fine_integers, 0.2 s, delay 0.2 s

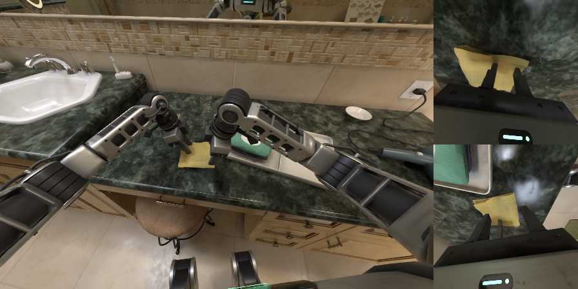R 434 -26 78, 20 24 -95, -98 10 -18, 67. L 517 62 18, -2 -34 -94, 100 -7 0, 35. Base. Head -6 48. Camera 118 -8 463, 67 -7 -74, -10 -99 0
43407,-2587,7801,-19169,20772,543,6731,51697,6212,1761,21094,19597,-3720,3500,0,0,0,-1038,8362

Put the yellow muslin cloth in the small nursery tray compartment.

40652,-1766,7898,-18593,20182,-673,6731,51006,6495,1656,21097,19607,-3727,3501,1,0,-5,-1038,8360
